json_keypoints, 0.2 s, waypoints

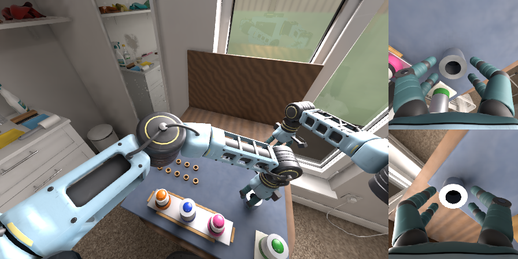R 591 -322 72, 0 0 -100, -50 87 0, 61, tips 18 -38 131, 19 39 131, -19 38 131, -19 -39 131. L 352 -186 72, -1 0 -100, 49 -87 -1, 60, tips 19 38 131, 19 -38 131, -19 -39 131, -19 38 131. Base. Camera 136 8 594, 71 9 -69, 13 -99 0
{"right": {"points": [591.8, -322.0, 192.2, 611.6, -357.2, 72.1, 571.3, -286.7, 72.3], "thumb": [18.2, -38.1, 131.0], "index": [18.6, 39.3, 131.4], "middle": [-18.6, 38.4, 131.1], "ring": [-18.6, -38.7, 131.1]}, "left": {"points": [352.5, -186.7, 191.9, 371.4, -221.2, 71.7, 332.0, -151.7, 72.1], "thumb": [18.6, 37.6, 130.8], "index": [18.6, -38.4, 131.0], "middle": [-18.6, -38.6, 131.2], "ring": [-18.6, 38.3, 131.0]}, "base": [0.0, 0.0, 0.000]}

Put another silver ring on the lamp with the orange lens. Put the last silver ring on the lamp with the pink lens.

{"right": {"points": [591.3, -322.2, 176.8, 608.8, -353.5, 56.8, 573.0, -290.9, 56.9], "thumb": [18.2, -33.0, 131.0], "index": [18.6, 34.6, 131.4], "middle": [-18.6, 33.3, 131.1], "ring": [-18.6, -33.6, 131.1]}, "left": {"points": [350.8, -186.4, 177.3, 368.5, -216.5, 57.1, 333.4, -155.3, 57.4], "thumb": [18.6, 32.5, 130.8], "index": [18.6, -33.3, 131.0], "middle": [-18.6, -33.5, 131.2], "ring": [-18.6, 33.2, 131.1]}, "base": [-0.2, 0.1, 0.000]}
